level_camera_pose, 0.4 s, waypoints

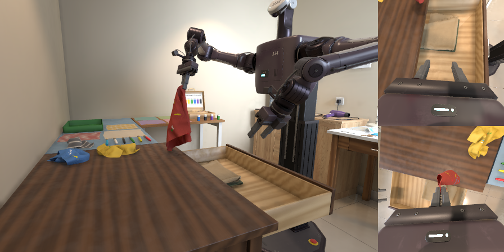R -25 -10 1063, -18 93 -32, -65 13 75, 2. L 260 169 782, -36 78 52, 90 13 43, 55. Base. Camera 451, 0 17 99, 100 0 0
R494498516482593468435513575002 L565542446464578552590513543055 B500500500

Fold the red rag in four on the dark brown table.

R496495514489594468417509556000 L564545449458569559587511549055
